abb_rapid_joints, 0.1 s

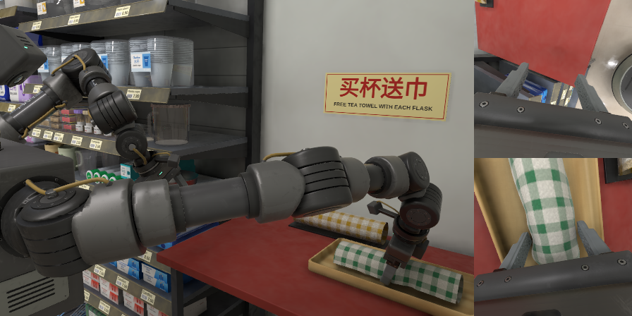R joints 104 41 -128 38 -52 46 8, 698 -528 42, 36 31 -88, 92 3 38, 76. L joints 128 -5 -99 118 -71 -3 -56, 453 -55 147, 51 -16 -84, -86 -2 -52, 76. Torso joints 567. Base. Camera -159 -772 466, 75 63 -20, 65 -76 1
T_ROB_R: MoveAbsJ [103.9,41.5,-128.1,38.0,-51.7,46.0,8.0], vmax, fine, tool0;
T_ROB_R: g_MoveTo 75.7;
T_ROB_L: MoveAbsJ [128.1,-4.9,-98.9,118.1,-70.7,-3.4,-56.4], vmax, fine, tool0;
T_ROB_L: g_MoveTo 76.4;
Set_torso [566.7];
Set_base [0.0,0.0,0.0];

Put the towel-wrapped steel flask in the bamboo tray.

T_ROB_R: MoveAbsJ [105.7,43.9,-126.4,41.7,-52.7,43.3,7.6], vmax, fine, tool0;
T_ROB_L: MoveAbsJ [128.2,-4.9,-98.9,118.1,-70.7,-3.3,-56.3], vmax, fine, tool0;
